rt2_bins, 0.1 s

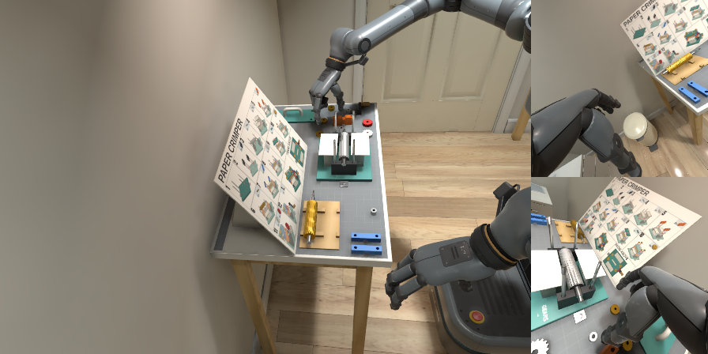R 634 -244 887, -12 13 -98, 83 56 -3, 51, tips 17 0 124, 28 92 125, 6 44 75, -13 40 67. L 479 426 998, 0 0 -100, -100 -1 0, 96, tips 17 13 122, 29 -106 123, 6 -107 125, -18 -107 121. Base. Camera 641 776 1609, 16 -70 -69, -99 -10 -14

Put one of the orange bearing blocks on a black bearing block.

0 122 120 123 133 131 107 117 128 128 128 128 128 128 128 128 128 128 128 128 128 128 128 128 128 128 0 128 128 128 128 128 128 128 128 128 128 128 128 128 128 128
